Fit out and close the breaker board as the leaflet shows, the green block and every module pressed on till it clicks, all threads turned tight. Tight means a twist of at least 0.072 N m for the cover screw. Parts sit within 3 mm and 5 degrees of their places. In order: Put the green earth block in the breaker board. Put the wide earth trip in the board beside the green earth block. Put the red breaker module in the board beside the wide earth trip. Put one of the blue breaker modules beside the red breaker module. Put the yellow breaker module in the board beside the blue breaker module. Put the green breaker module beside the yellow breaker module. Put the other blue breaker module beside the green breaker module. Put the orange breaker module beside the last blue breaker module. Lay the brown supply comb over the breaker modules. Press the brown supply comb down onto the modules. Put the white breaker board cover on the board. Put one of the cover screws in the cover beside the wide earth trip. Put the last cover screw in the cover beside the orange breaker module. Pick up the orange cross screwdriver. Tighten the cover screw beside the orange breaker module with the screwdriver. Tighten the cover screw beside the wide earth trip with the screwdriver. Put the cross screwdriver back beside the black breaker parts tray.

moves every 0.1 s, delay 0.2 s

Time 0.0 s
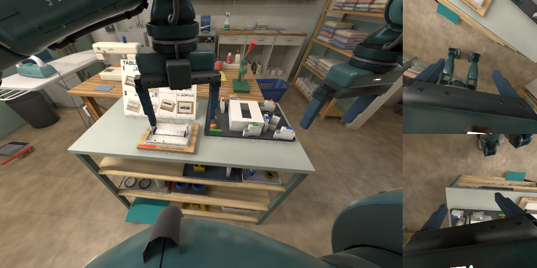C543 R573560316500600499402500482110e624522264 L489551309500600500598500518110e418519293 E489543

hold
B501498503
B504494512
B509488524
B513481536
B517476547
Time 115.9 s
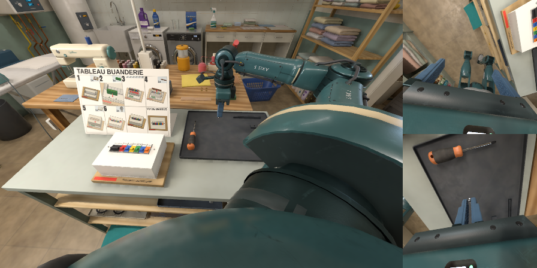C544 R509595367500600500507500600008e576547339 L414549256500600500571500570110e381515192 E455544

R429499477
R430501477
R431500477
R434500478
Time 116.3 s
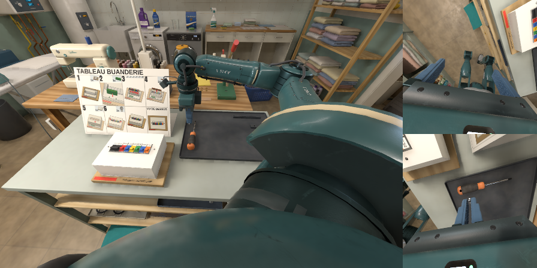C544 R479595357501600500507500600008e550550349 L415549256500600500571500570110e381515192 E455544

R437500479
R438500479e440496495
R438500480e438496489
R438500480e438498483
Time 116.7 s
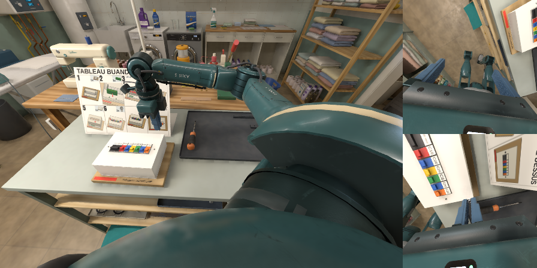C544 R451595347501600500507500600008e522551349 L414549256500600500571500570110e381516192 E455544

R439501480e440496478
R445502483
R454503486
R469508491
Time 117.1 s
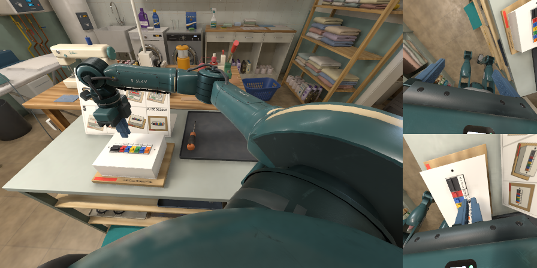C544 R424596338501600500507500600008e496550340 L414549256500600500571500570110e381516192 E455544

R484511496
R495509500
hold
hold
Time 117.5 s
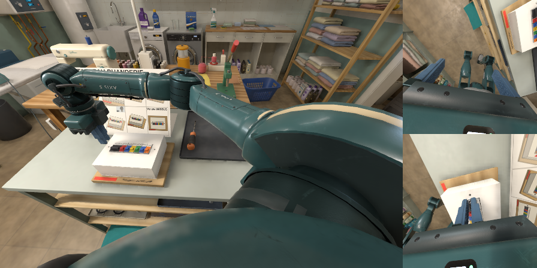C544 R413599334500600500507500600008e488550335 L415549256500600500571500570110e381515192 E455544

hold
R501505501
R502509501
R501511501
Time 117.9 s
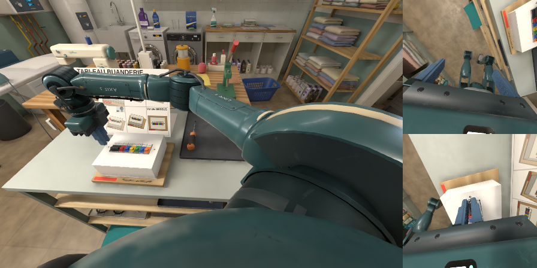C544 R413600334500600500507500600008e488551335 L415549256500600500571500570110e381516192 E455544

R500509500
R500508500
R500508500
R500509500
